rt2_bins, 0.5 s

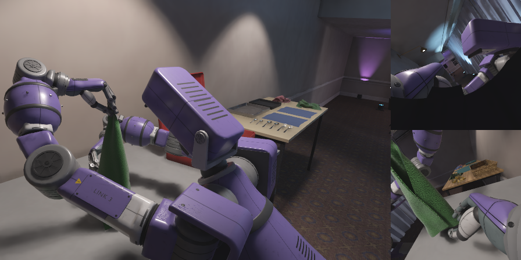R 549 -91 146, -77 28 -57, 34 94 0, 30, tips 15 25 124, 21 69 125, 4 69 125, -13 69 122. L 481 -23 380, -33 -47 -82, 47 67 -57, 0, tips 20 -44 124, 22 -58 128, 5 -45 123, -13 -47 122. Base. Camera -65 598 604, 38 -87 -31, -90 -42 9

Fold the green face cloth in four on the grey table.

0 123 130 128 128 128 128 176 128 128 128 128 128 128 128 128 128 128 128 128 128 128 128 128 128 128 255 128 128 128 128 128 128 128 128 128 128 128 128 128 128 128
